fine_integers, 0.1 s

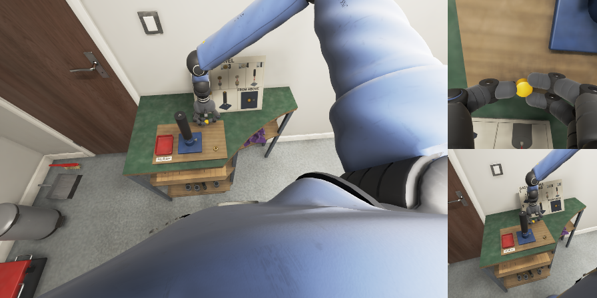R 699 -77 39, 0 0 -100, 17 99 0, 12, tips 0 -19 158, 15 16 160, -15 16 160. Base. Camera 121 -22 762, 46 -13 -88, -26 -96 0
69910,-7700,3925,-2687,-31259,-42,1222,0,-1872,15752,1517,1605,16007,-1517,1595,16006,0,0,0

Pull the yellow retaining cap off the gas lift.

70031,-7693,3292,-2699,-31318,-84,0,0,-671,15132,1517,498,15422,-1517,492,15424,6,-4,-1
